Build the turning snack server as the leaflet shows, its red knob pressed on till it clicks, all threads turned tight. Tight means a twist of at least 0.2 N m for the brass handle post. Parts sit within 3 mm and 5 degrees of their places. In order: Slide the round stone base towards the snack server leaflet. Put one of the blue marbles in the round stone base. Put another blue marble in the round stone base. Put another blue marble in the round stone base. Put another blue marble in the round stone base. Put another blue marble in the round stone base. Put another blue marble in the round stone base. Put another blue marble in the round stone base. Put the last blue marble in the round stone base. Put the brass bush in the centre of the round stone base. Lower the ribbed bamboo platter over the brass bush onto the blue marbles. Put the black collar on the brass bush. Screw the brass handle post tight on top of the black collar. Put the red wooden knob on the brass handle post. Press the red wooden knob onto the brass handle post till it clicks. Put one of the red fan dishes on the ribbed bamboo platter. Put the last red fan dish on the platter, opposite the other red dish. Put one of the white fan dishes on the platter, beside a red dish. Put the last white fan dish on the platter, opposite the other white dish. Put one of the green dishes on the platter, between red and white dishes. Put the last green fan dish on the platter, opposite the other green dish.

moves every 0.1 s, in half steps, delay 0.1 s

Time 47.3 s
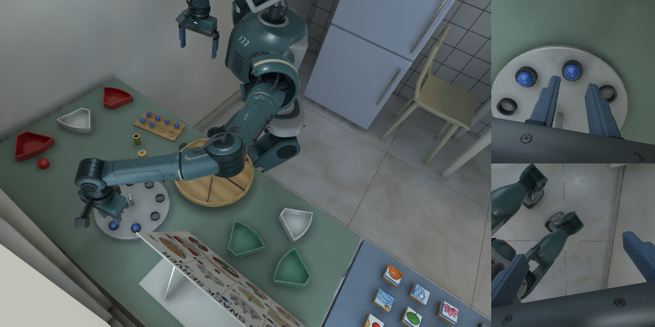C553 R480657489500600500407500536110e475587563 L435694349500600500409500542031e510631355

L508456620
L509478630
L509490633502500499500
L510496634
L510498634e465478520
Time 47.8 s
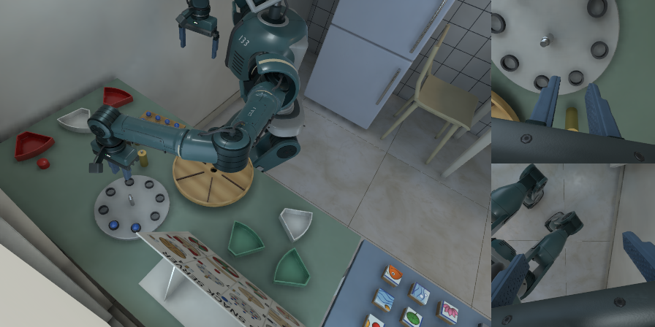C553 R480657489500600500407500536110e475587563 L437687382500600499409500542031e508626356

L510500634
L509498633502500499500
L510498634
L510498634
L509500633e433478558
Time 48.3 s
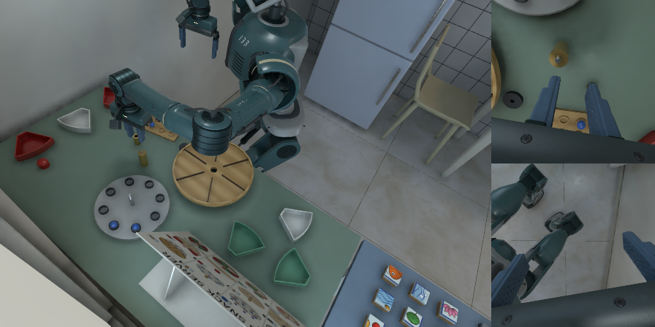C553 R480657489500600500407500536110e475587563 L440687417500600499409500542031e493621366

L510504628e433478566
L509530611e437494565
L506558587
L502566548
L500552518
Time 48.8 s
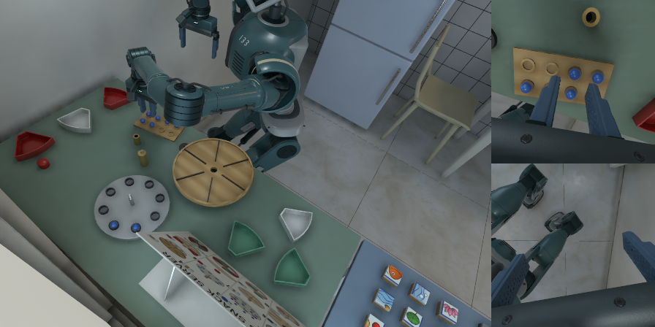C553 R480657489500600500407500536110e475587563 L442695442500600499409500542031e478621381

L501530502
hold
hold
hold
hold
hold
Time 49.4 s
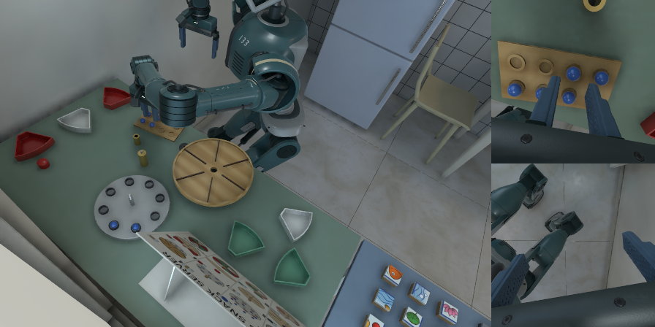C553 R480657489500600499407500536110e475587563 L442700443500600500409500542031e478623381

L499498498
hold
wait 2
L500522500
L500544500
L500552500
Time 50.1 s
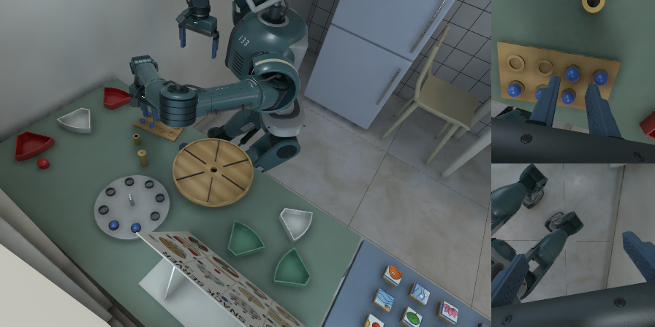C553 R480657489500600499407500536110e475587563 L442704443500600500409500542031e477625381

L498544501500500500484
L500528500
L500510500
hold
L500494500
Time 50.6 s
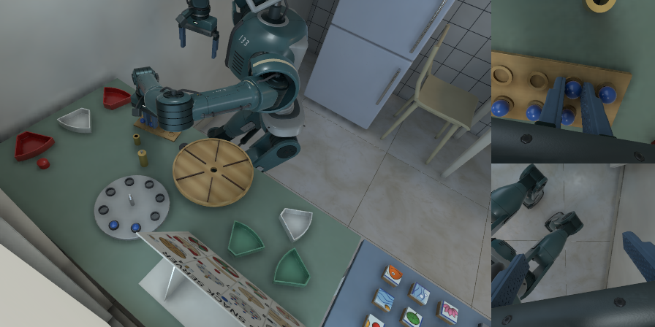C553 R480657489500600499407500536110e475587563 L442711443500600500409500542019e476628382

L502472499
L505446490e517470486
L521432460e541462459
L542432427e569468433
L558454399e594484413
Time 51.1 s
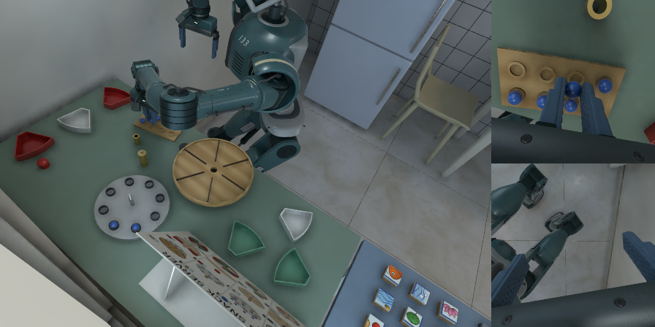C553 R480657489500600499407500536110e475587563 L445699437500600500409500542019e484622374

L565478386
L563494377
L557500374
L546502370
L535502366
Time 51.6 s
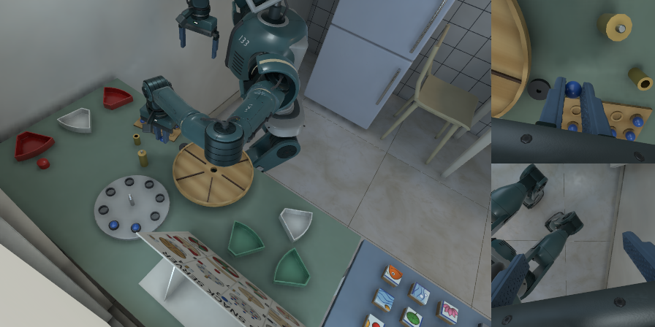C553 R480657489500600499407500536110e475587563 L460695407500600501409500542019e516629353

L520504361
L507504359
L498502357
L492504359
L488514367
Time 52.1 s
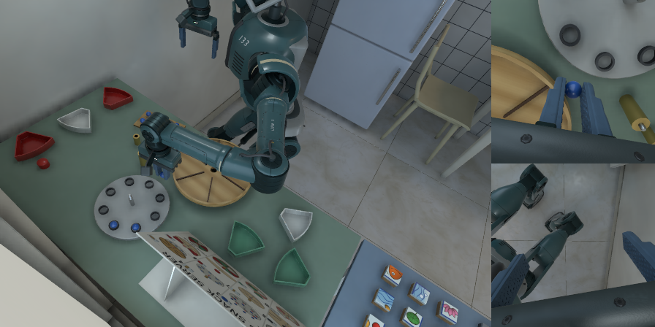C553 R480657489500600499407500536110e475587563 L464695371501600501409500542019e536637349

L487528381
L491542423
L497546466
L498530491
L499512498498500501500
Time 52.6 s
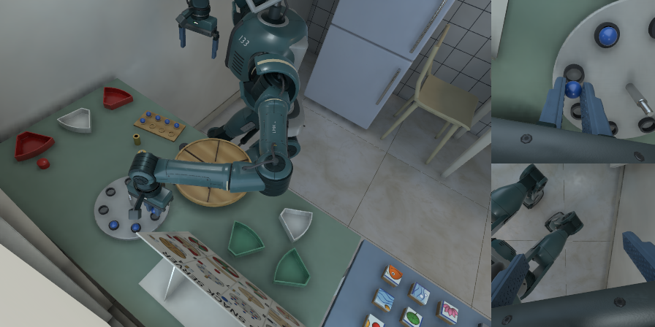C553 R480657489500600499407500536110e475587563 L462704350501600500409501542019e536638349

hold
L500500500
L500502500
L500514500
L500524500500500500512
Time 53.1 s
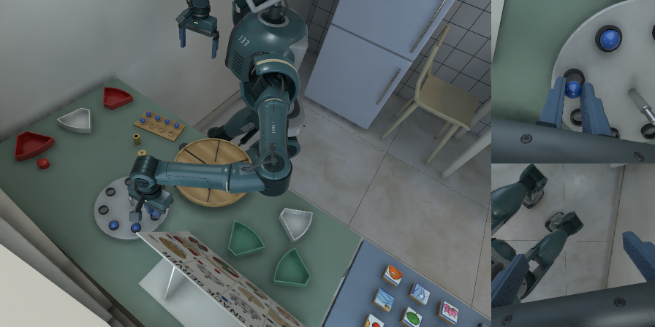C553 R480657489500600499407500536110e475587563 L462705350500600500409500542019e536638349

L500520500
hold
hold
L500494500
L500474503
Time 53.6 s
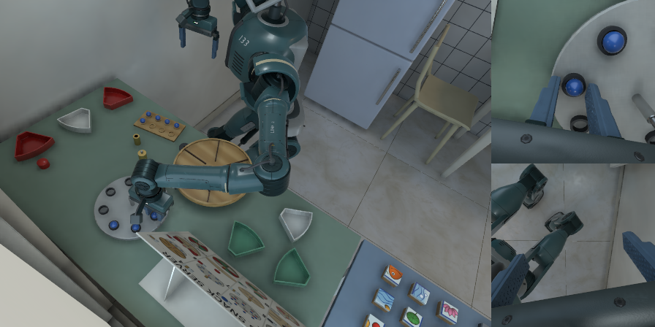C553 R480657489500600500407500536110e475587563 L462707350500600500409500542031e536639349

L499454514
L500448552
L502456594
L503470619
L502484628
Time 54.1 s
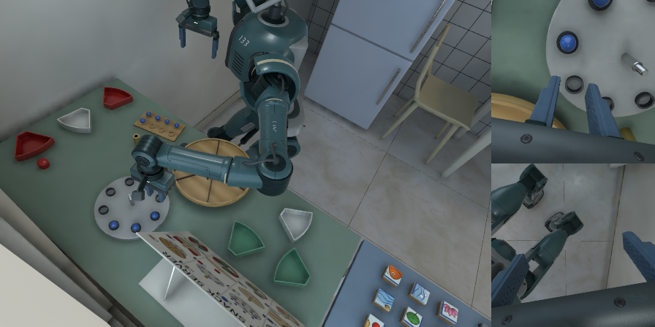C553 R480657489500600500407500536110e475587563 L462697367500600500409500542031e535637349

L503492632
L503492632e440472510
L503492632
L503490632
L503492632
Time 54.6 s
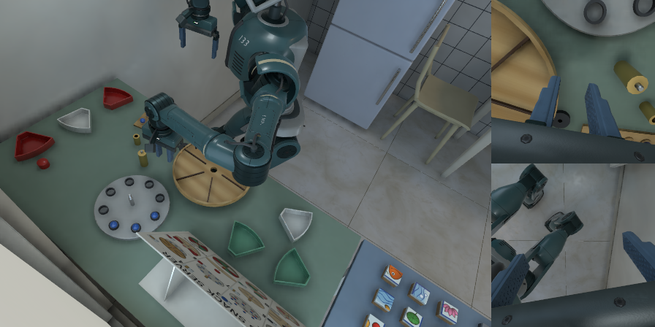C553 R480657489500600500407500536110e475587563 L463694406500600499409500542031e518631352

L503492632
L503492632e392466556
L503494632e390466571
L502506622502500499500e398480575
L502522607e412494573
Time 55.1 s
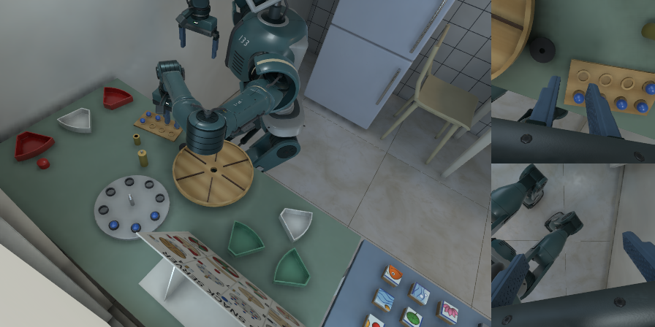C553 R480657489500600500407500536110e475587563 L464693436500600499409500542031e490623368

L499536567e442506553
L499540527
L498528504
hold
L498500501
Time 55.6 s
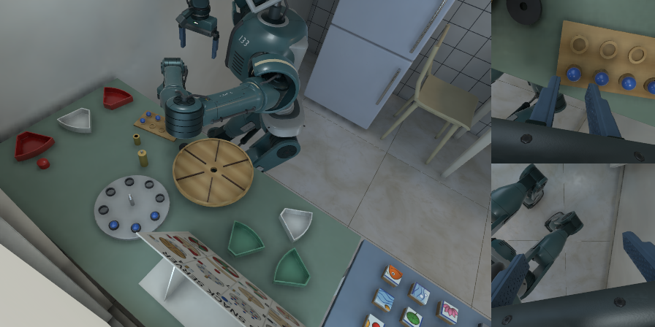C553 R480657489500600500407500536110e475587563 L464700445500600499409500542031e482625375

hold
L500504500
L500522500
L500542500
L498550501
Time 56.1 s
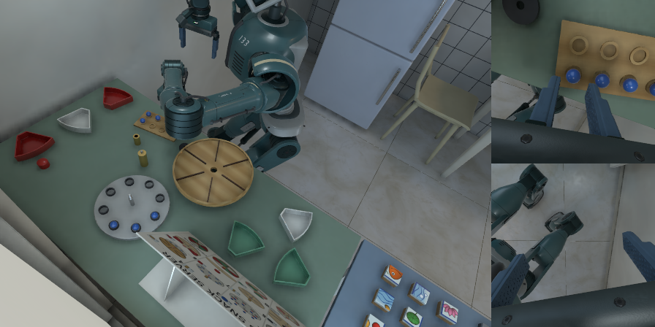C553 R480657489500600499407500536110e475587563 L464706445500600500409500542031e481628376

L500544500500500500484
L500526500
hold
hold
L499496498
L497474497
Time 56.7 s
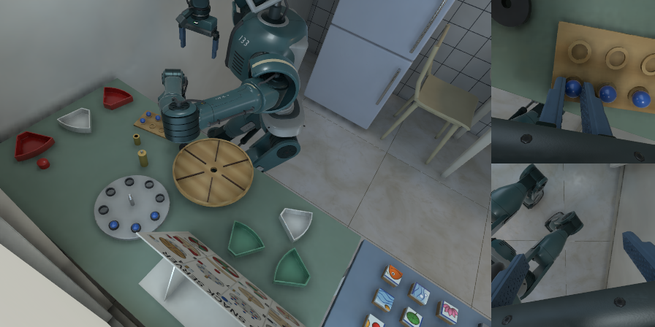C553 R480657489500600499407500536110e475587563 L464710445500600500409500542019e480631376

L491450492
L460444472
L425452446e527478476
L400470427e526490475
L392486421501500502500e515504484
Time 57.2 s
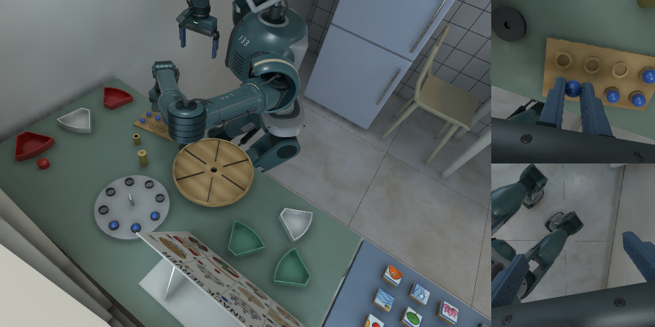C553 R480657489500600499407500536110e475587563 L453699437500600500409500542019e485626371

L393496418e506510492
L397498412e498504501
L409498401e500510497
L421496391e505510493
L442496378
